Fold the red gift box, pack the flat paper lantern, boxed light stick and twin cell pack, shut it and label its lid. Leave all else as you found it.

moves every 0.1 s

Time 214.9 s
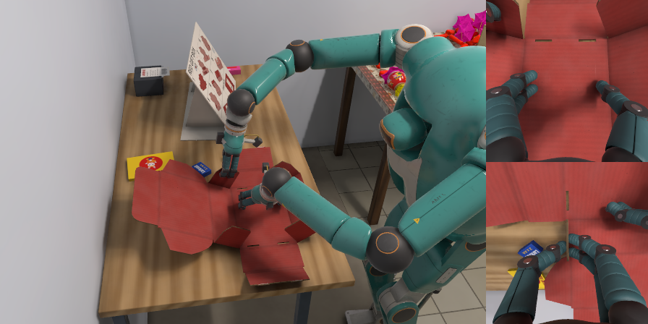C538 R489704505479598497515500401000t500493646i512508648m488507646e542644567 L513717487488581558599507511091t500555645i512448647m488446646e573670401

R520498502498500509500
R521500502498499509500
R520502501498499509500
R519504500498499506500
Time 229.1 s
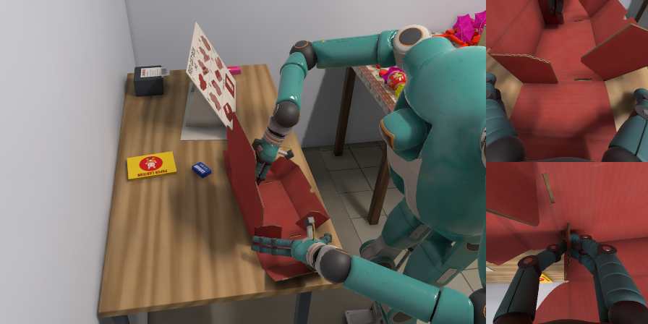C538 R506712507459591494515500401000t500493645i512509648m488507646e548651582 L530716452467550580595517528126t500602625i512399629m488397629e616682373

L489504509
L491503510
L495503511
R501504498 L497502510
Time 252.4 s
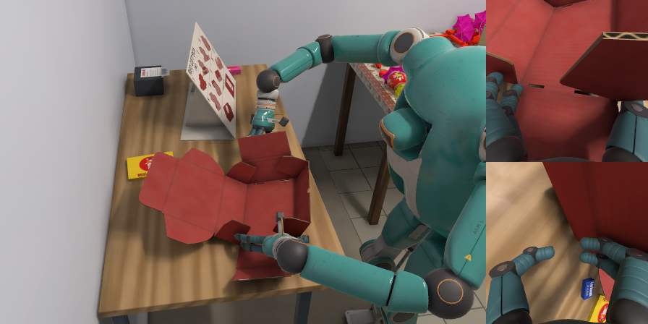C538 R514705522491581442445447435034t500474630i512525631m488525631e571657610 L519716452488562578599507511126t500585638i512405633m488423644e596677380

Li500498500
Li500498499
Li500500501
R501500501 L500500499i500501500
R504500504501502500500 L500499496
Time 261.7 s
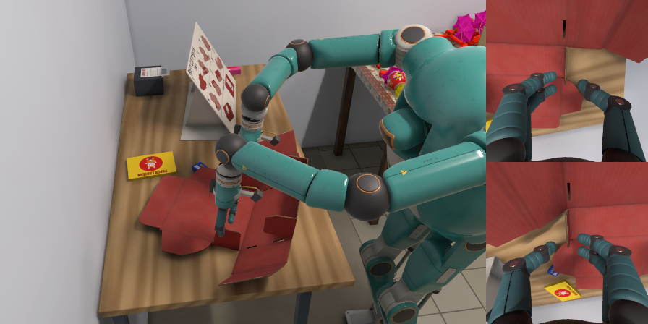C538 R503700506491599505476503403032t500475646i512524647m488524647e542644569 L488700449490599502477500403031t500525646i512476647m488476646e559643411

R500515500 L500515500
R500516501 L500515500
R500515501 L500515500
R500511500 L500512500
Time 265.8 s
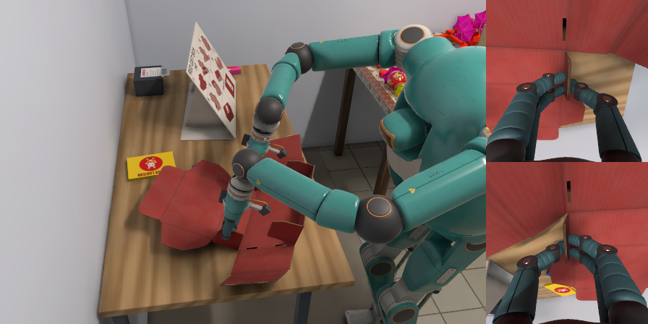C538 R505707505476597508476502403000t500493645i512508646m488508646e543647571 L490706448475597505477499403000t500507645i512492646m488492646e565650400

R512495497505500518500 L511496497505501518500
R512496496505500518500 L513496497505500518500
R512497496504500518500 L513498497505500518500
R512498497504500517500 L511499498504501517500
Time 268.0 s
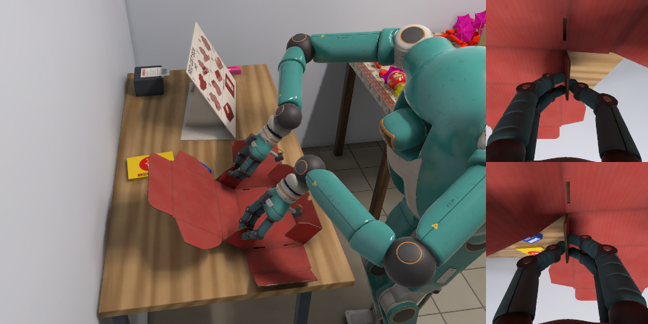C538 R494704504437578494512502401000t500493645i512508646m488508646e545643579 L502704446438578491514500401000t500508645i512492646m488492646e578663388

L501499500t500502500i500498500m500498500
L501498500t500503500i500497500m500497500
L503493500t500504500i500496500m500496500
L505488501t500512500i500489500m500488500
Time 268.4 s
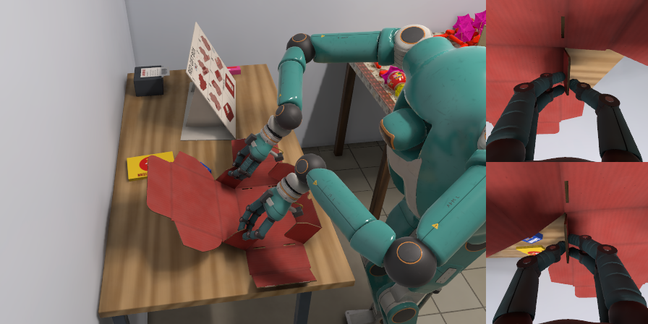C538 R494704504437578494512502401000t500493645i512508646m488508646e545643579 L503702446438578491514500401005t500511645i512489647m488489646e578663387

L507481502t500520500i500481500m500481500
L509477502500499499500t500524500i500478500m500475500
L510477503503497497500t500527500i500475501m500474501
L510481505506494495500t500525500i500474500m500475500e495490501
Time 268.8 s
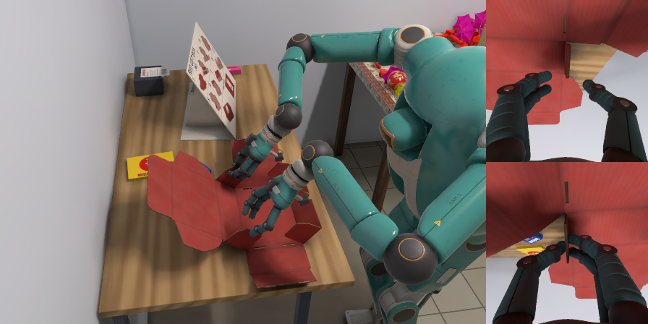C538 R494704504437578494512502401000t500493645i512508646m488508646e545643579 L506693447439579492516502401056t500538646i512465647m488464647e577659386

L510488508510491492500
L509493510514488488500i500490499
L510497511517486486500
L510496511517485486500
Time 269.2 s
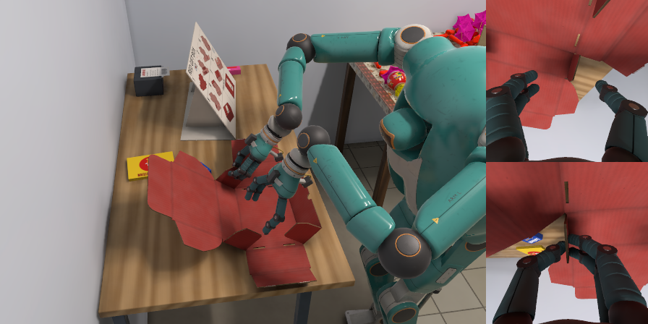C538 R494704504438578494512502401000t500493645i512508646m488508646e545643579 L511690451454589499534517407089t500554646i512448647m488448647e574659389

L510497511517485486500
L510497511517485486500
L510497511517486486500
L509497510517486486500
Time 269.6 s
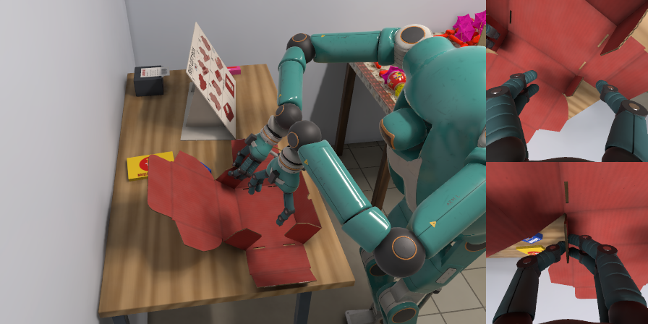C538 R494704504438578494512502401000t500493645i512508646m488508646e545643579 L516688456472595515558529424090t500554646i512447647m488447647e574662392

L509499510516485486500
L509500511516484487500
L506504513515483488500
L503508515514482488500
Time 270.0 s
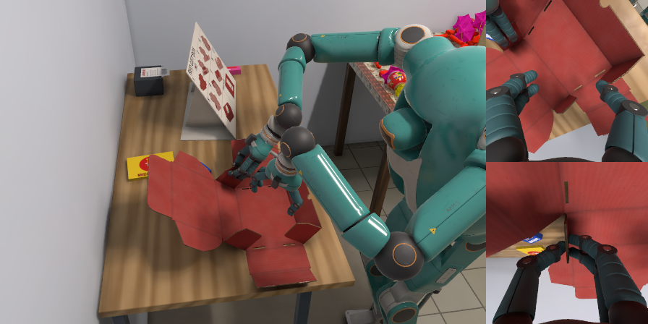C538 R494704504437578494512502401000t500493645i512508646m488508646e545643579 L520688461485593533579531448090t500554646i512447647m488447647e575668395

L500512516514481488500
L499513517513481489500
L499514517512481489500
L499515517512480490500
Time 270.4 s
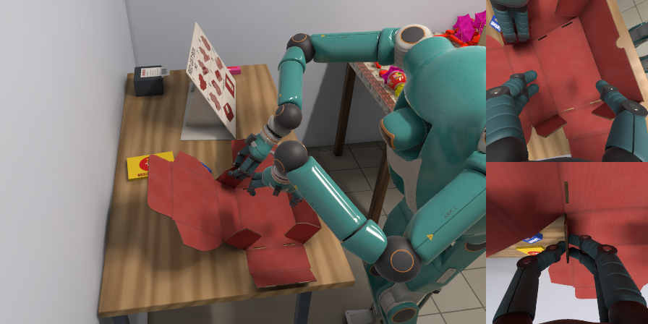C538 R494704504437578494512502401000t500493645i512508646m488508646e545643579 L520694469490587548595522479090t500554646i512447647m488447647e578676399

L499517519511482491500
L498519521509484491500
L495522524505486493500
L494527525502489495500
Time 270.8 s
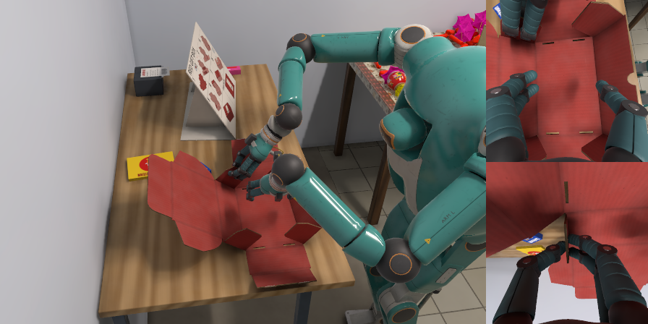C538 R494704504437578494512502401000t500493645i512508646m488508646e545643579 L518702478489582556599510506090t500554646i512447647m488447647e581684406

L496528521501492496500
L497527515501494497500
L498524508
L500521502
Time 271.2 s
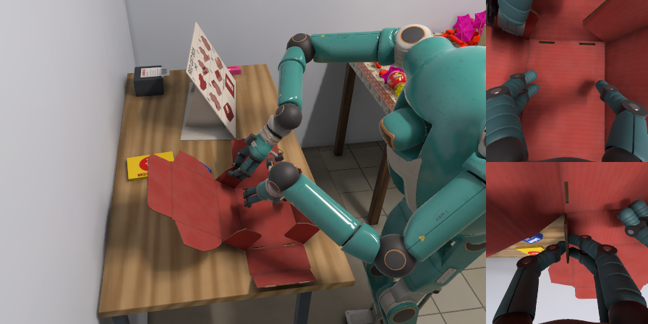C538 R494704504437578494512502401000t500493645i512508646m488508646e545643579 L517714485488582557599505515090t500554646i512447647m488447647e583688412

L500515499
L500510500
L501511500
Rt500513494i500487494 L501512499
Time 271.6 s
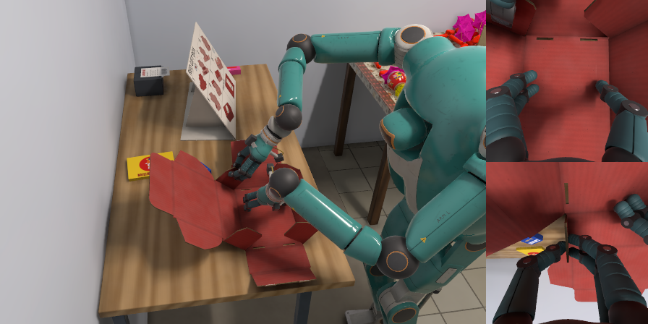C538 R495705504438578494512502401000t500493645i512508647m488508646e545644579 L516717485486581557599506515090t500554646i512447647m488448646e584689412

hold
Lt500499500m500499501
hold
Lm500498501
Lt500499500
R503496500
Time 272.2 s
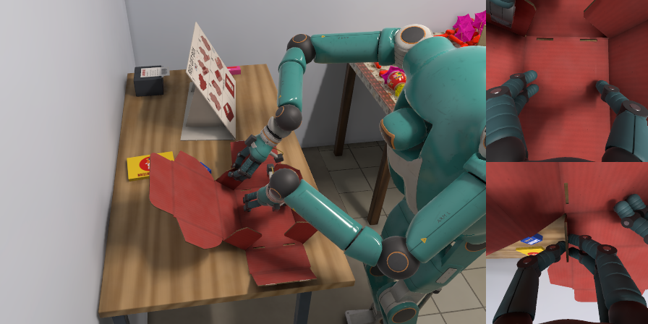C538 R494705504438578494512502401000t500493645i512508647m488508646e545644579 L516717485486581557599507515090t500554645i512447647m488447646e584689412

R506496502500499500500
R508496502500499498500
R509496502501500495500
R511497501501500492500e498490500 L501511499m500498501
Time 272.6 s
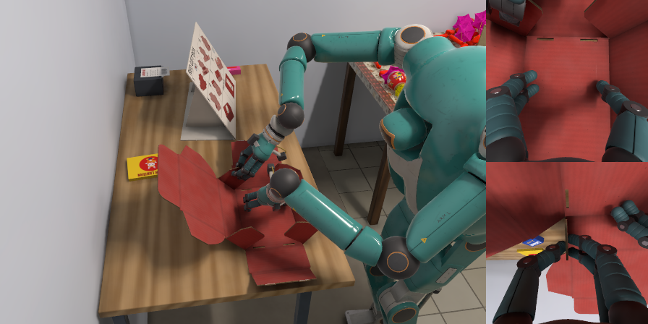C538 R497705505440580494513502401000t500492646i512508647m488507646e546643580 L516717485486581557599507514090t500555645i512447647m488448646e584690412

R512498501501500490500
R513497502502500488500t500514492m500491496 Lt500497501
R513498502502500488500 Lm500497501
R511502502502500488500 Lm500496501
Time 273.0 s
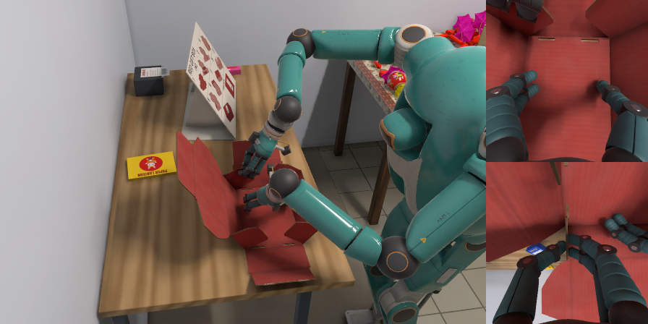C538 R502705506453588496513502401000t500492646i512508647m488507646e545640580 L517717486487581557599506514091t500556645i512447647m488448647e584690412

R511505501502500489500
R512506501501500493500 Lt500496501
R511507502m500493497
R509508502 Lm500495501
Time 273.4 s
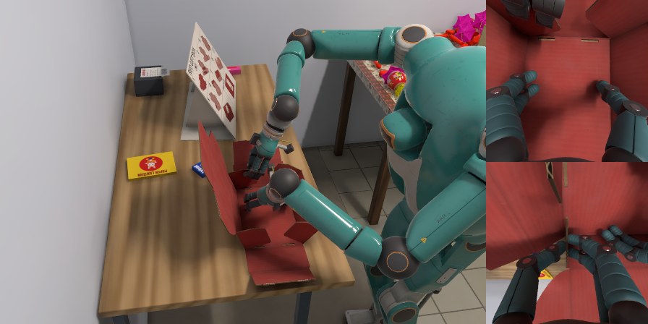C538 R506706506461592497514502401000t500492645i512508647m488506645e545640579 L517717486487581557599506514090t500555645i512447647m488448647e584690412

R509508502
R508510502501500500500 Lt500496501
R508512502500500502500 Lt500496500m500495500
hold
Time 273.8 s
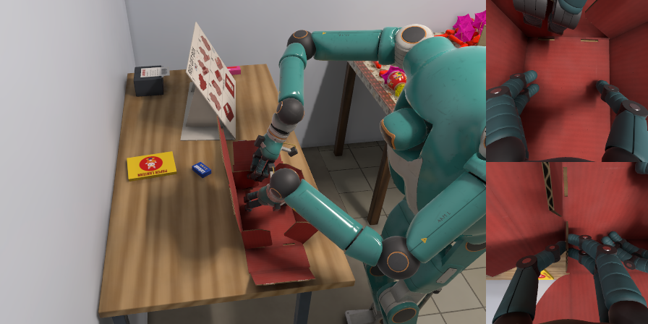C538 R509709506459591496514502401000t500492645i512508647m488506645e546642580 L517717486487581557599506514090t500555646i512447647m488448647e584690412

R503507502 Lt500496500
hold
hold
Rt500514493i500486493m500494499 L499499497t500505501i500491500m500486499
L500486495500499498500t500516500i500486500m500475497
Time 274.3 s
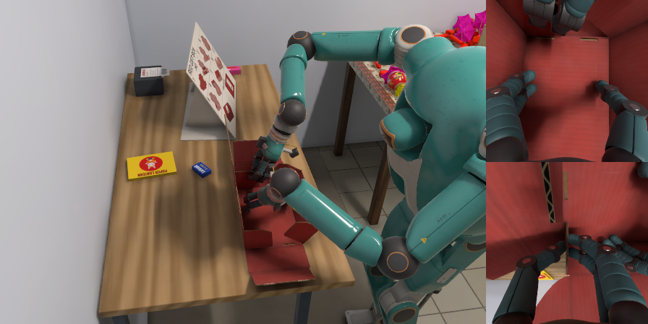C538 R509710506459591496514502401000t500493645i512508647m488507646e546642580 L517716485487582556599505514099t500557646i512442647m488439647e584690412

L501467488504500500500t500519500i500486501m500476497
L505455479507500501500t500512500i500491500m500490499
L509456471509500501500i500492499m500500501
L509461467511501502500t500504499m500504501
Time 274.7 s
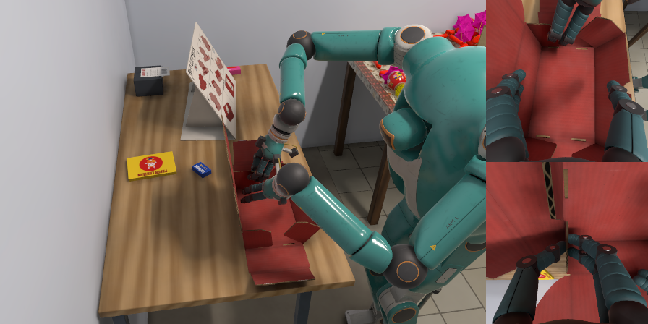C538 R509709506458591496514502401000t500493645i512508647m488507646e546642581 L520698475485575565599506515126t500572646i512429647m488424646e585687404

L509471462513502503500t500503499m500503501
L509482456515502503500t500502500
L508495450517502503500i500499500
L507505449517502504500
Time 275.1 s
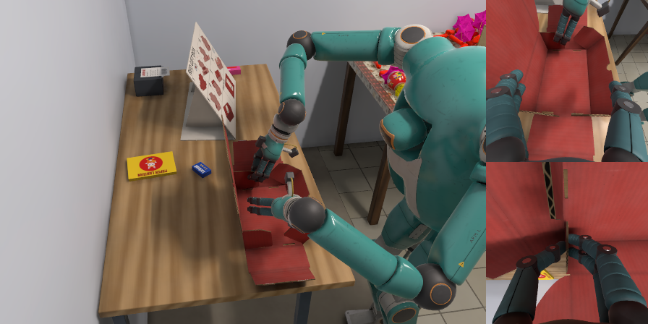C538 R509709506458591496514502401000t500493645i512508647m488507646e546642581 L523691455484557581599508514126t500575646i512426646m488426646e596689393

L506513454514501504500
L505519462509501504500
L502527474501500504500
L500531485495500504500
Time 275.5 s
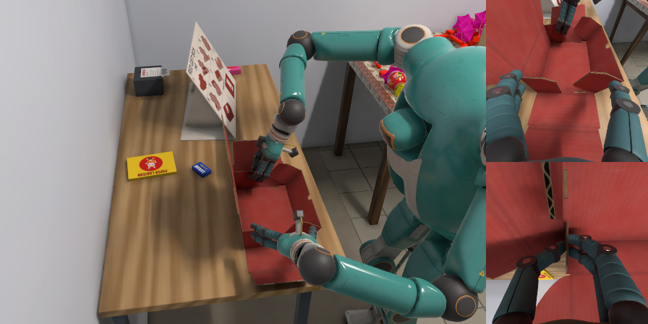C538 R509709506458591496514502401000t500493645i512508647m488507646e546642581 L525700441481549585598514514126t500575646i512426646m488426646e607693389

L500522493
L500508498498500501500
hold
hold
Lt500504497i500496498m500496498
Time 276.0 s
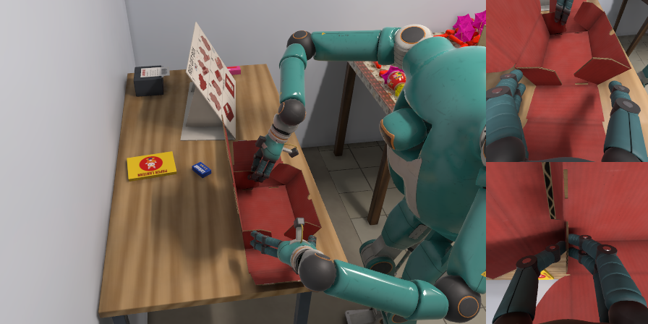C538 R509709506458591496514502401000t500493645i512508647m488507646e546642581 L525704440480551584598516514126t500575646i512426646m488426646e609694388

Lt500513492i500488493m500488493
Lt500521486i500480487m500479487
Lt500523482i500476484m500476484
hold
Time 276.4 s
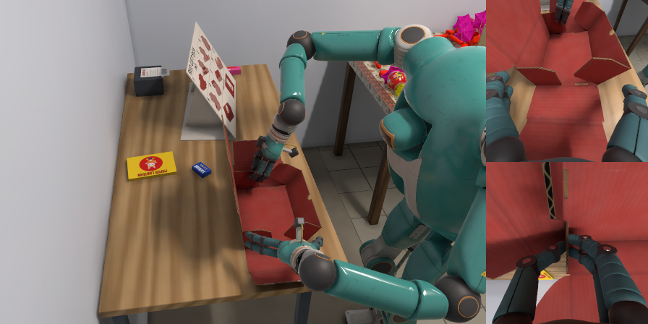C538 R509709506458591496514502401000t500493645i512508647m488507646e546642581 L525704440480551584598516514126t500595633i512407635m488407635e609694388

Lt500507493
Rt500513494i500485492m500493497 Lm500497498
hold
hold
R503507501 L499504503
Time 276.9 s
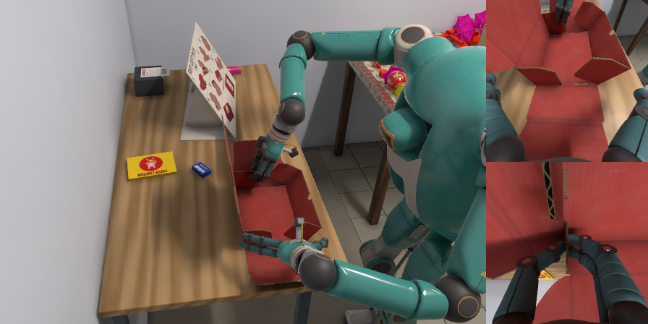C538 R509709506458591496514502401000t500492645i512508647m488507646e546642581 L525704440480551584598516514126t500602626i512399629m488398629e609694388

L497509506
R504508501 L495514509
L494517510
R504508501 L495519511
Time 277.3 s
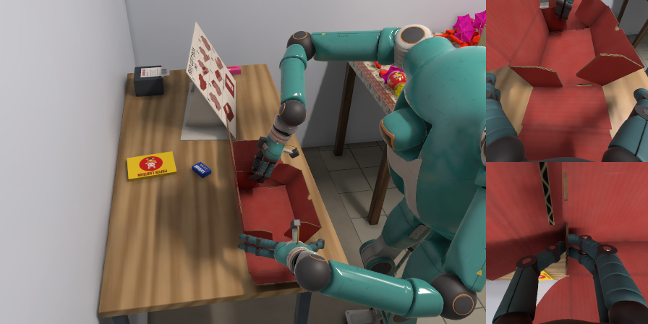C538 R509710506458591496513502401000t500492645i512508647m488506646e546642580 L523709443480551584598516514126t500602626i512399629m488398629e608695391

L496519511
R504507502 L497517511500500500500
L498515512
R503506501 L499509512
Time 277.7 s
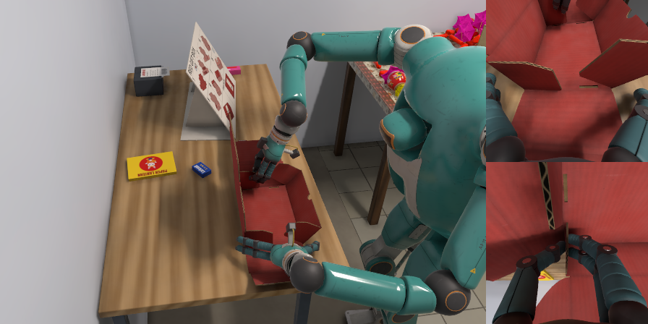C538 R510710506458591496514502401000t500492645i512508647m488506646e546642581 L521717448480550584598516514126t500602626i512399629m488398629e607697395

R503506499 L499504512
L499501512
R503506499 L499500511
L499500508
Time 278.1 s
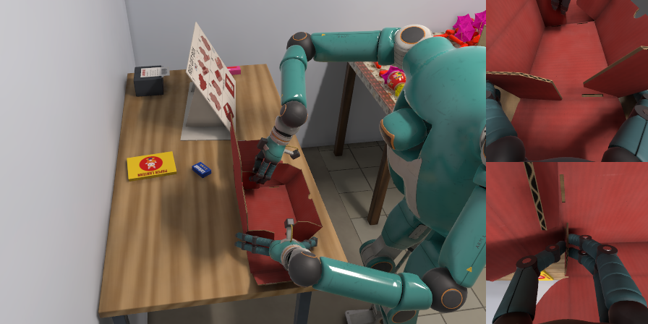C538 R510710506458591496513502401000t500492645i512508647m488506646e546643580 L521718453480551584598516514126t500602626i512398629m488398629e607698397

Ri500484492m500495499
hold
Li500499499
Lt500496504i500499500m500505503
L500499501501502499500t500488510i500499500m500513508
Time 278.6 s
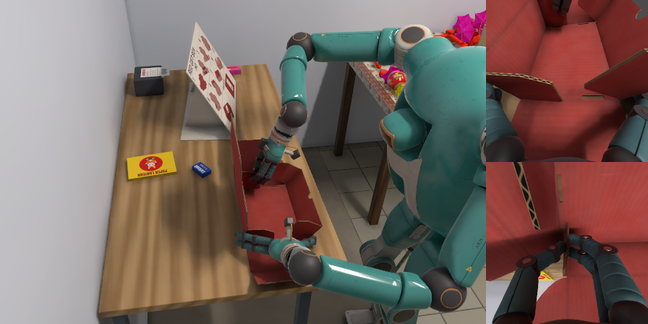C538 R510710505458591496513502401000t500492645i512509647m488506646e546643580 L521718454479550584598516515126t500600628i512396627m488401631e607699398

L499497501502503498500t500488510i500501501m500513508
L498496502502502498500t500500499m500512508
L498496502502501497500t500499500m500501500
L499496503503501496500t500493504i500505503m500501500
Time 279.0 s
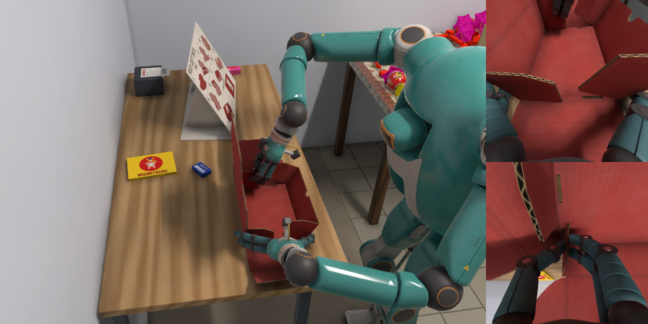C538 R510710506458591496513502401000t500492645i512509647m488506646e546643580 L520716454483548586598511513126t500596631i512397628m488409636e605698398

Ri500483491m500496498 L499495502503501495500t500486509i500507505m500504502
L499495502503501495500t500483510i500509507m500510505
L498495502503501495500i500506504
L498495502503501495500t500488507i500506504m500512506
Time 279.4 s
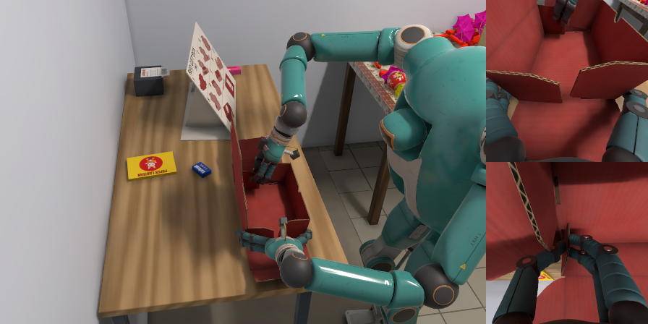C538 R510710506458591497513502401000t500492645i512509647m488505646e546643580 L520714454487545588599504512126t500586637i512404633m488412637e602697399

L498496502503501495500m500512506
L499499503502501496500t500490505i500504503m500513506
L499500503501500497500t500490505i500505503m500514507
L500502502500500498500
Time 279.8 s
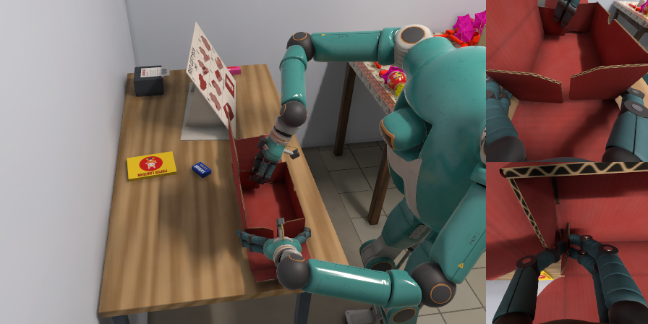C538 R510710506458591497513502401000t500492645i512509647m488505646e545643580 L520714454489544589599500512126t500585638i512406634m488414638e601696399

L500503502i500503502m500514507
L500502502500501499500t500490505i500503502m500515507
hold
hold
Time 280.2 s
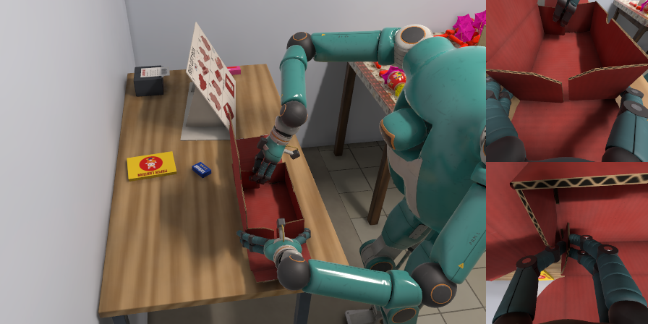C538 R510710506458591497513502401000t500492645i512509647m488505646e546643580 L520715454489544589599501512126t500584639i512407634m488414639e601696399

Lt500490505m500516507
hold
R502509500t500509496i500488494m500498499 Li500502501m500517508
Rt500502499i500497499m500499500 L499501502
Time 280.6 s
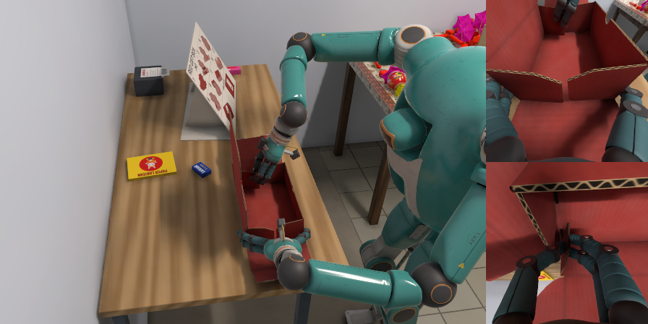C538 R510710505458591496513502401000t500492645i512510647m488505646e545643580 L520715454489544589599501512126t500584639i512407635m488415639e601696399

R503508502t500499500i500501500m500501500 Lt500490505m500519508
R503507503t500498500i500502500m500503500
R502504503t500497500i500503500m500504500 L500501502500500499500
R502496504t500495500i500505500m500506500 L501503501500500500500t500489505m500520508
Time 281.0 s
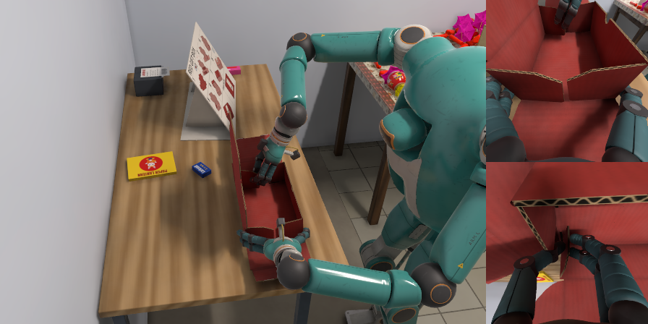C538 R510711506459591496514502401005t500489645i512513647m488509646e546643580 L520715455488544589599502512126t500584639i512408635m488415639e601696399

R502488504501501498500t500486500i500512500m500514501 L501503501500501501500
R503480505500502497500t500480500i500519500m500520501 L501504500500501501500
R504475507499503496500t500482500m500520500 L501504500500500501500
R504471511496505495500m500513500 L501504500500500502500m500521509
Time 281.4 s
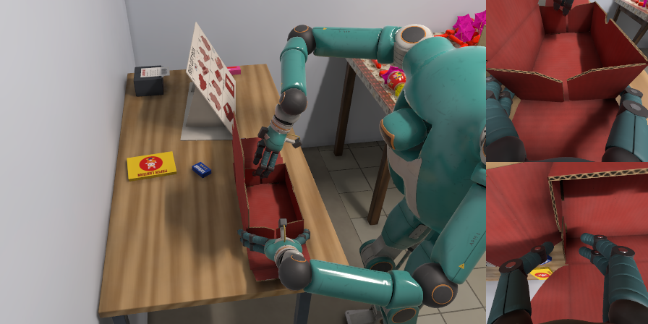C538 R512701509463593497510500401044t500469645i512530647m488529646e546638583 L520715455487543589599506512126t500584639i512408635m488416639e602697399

R504470513492509492500e508481519 L501505500500500502500t500490505i500511506m500520508
R504474518489514490500 L501505500499500502500
R502478521488517489500 L501504500
R501484525487519489500
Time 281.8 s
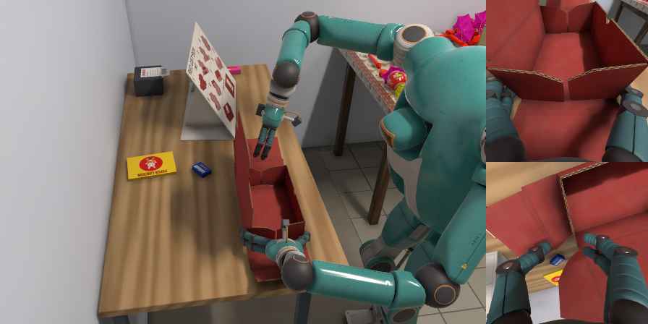C538 R514690517475596488487484402049t500466645i512532647m488532647e551632593 L520716455485544589599510512126t500585639i512412637m488417640e603698399

R500486527487520489500 L501503500500501499500
R500488527487520489500
R500490524488518491500
R500494514493510495500 Lt500490504i500508504m500518507
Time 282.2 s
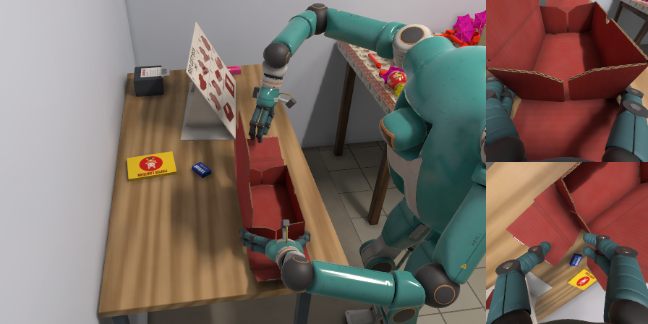C538 R514685527484596476458471414049t500466645i512532647m488532647e560629605 L520716455485543589599510511126t500586639i512412637m488417640e603698399

hold
L501503500500500499500i500509505
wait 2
Rt500499500i500501499m500501500 Lt500490505m500516506
Rt500492502i500509501m500509502
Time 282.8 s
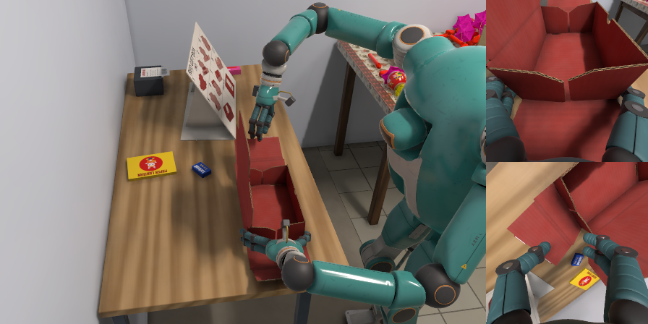C538 R514685527484596475458471414049t500466645i512532647m488533647e561629606 L520716455485543589599510512126t500586638i512413638m488417640e604698400

Rt500479504i500519503m500521503
Rt500468502i500532502m500534501 Li500509505m500515506
Rt500469498i500531499m500532498
Rt500482497i500520497
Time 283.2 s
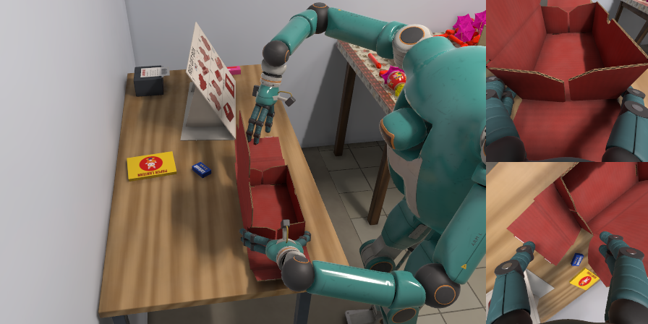C538 R514685527484596475458471414112t500435648i512563650m488565649e561629606 L520716455485543589599510512126t500586638i512413638m488418641e604698400

Rt500490497i500511497 Lt500490505i500510505
Rt500494498
Rt500496499
R500500501501498501500t500506500i500495500m500495500
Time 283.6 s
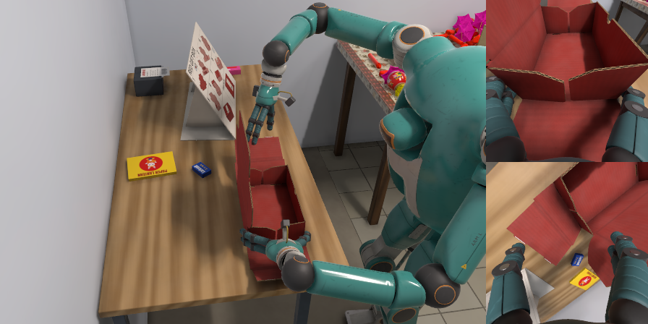C538 R514685527484596475458471414126t500424645i512574647m488573647e561629606 L520716455485543589599510512126t500586638i512413638m488418641e604698400

R501497505502492504500t500513500i500488500m500489500 Li500511506m500514506
R502494509504484507500m500489500
R503491514506475510500t500502500i500501500m500501500
R503489517507469513500t500496499i500501499m500501499
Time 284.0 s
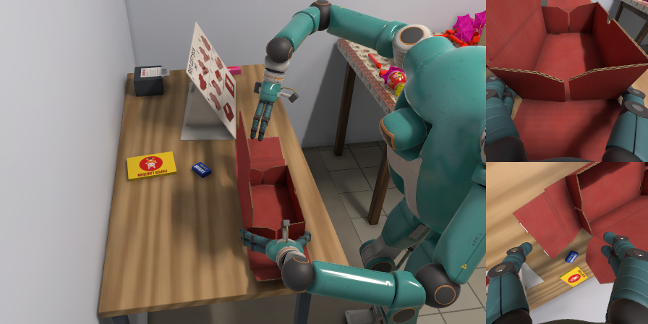C538 R515683531480595477482473405111t500436646i512564647m488564647e564627609 L520716455485543589599510512126t500586638i512414638m488418641e604698400

R503489519508467514500t500500499i500497499m500497499
R503492519508467514500t500503499i500496499m500497499
R501496519508467514500t500503500i500499500e520488514
R497500521509467514500t500509502i500495501m500495501
